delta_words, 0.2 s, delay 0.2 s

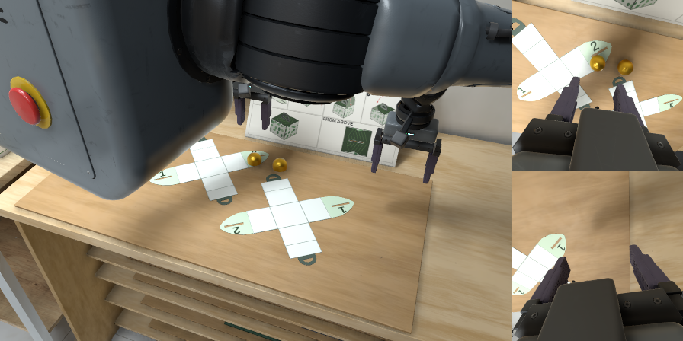R 290 584 707, 0 100 0, 93 0 -36, 94. L -18 584 905, 0 100 0, 93 0 -36, 54. Base. Camera 724, -1 63 77, 100 2 0

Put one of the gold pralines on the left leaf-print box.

R right 0 L right 1 down 46 B500500500
